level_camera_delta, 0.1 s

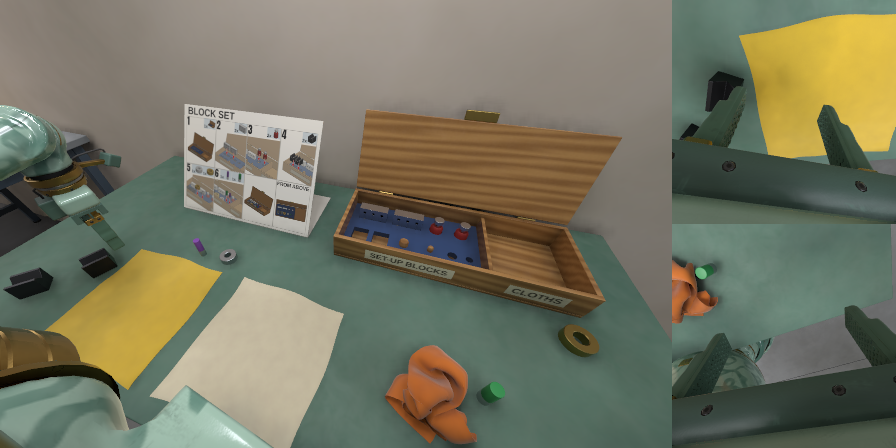R 352 239 -10, 0 100 0, 90 0 -43, 110. L -476 364 357, 0 100 -2, 79 -1 -61, 70. Base. Head 26 43. Camera 1346, 0 68 73, 100 0 0

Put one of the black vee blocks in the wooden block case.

R500500500 L457507505500511501500 B500500500 E499500
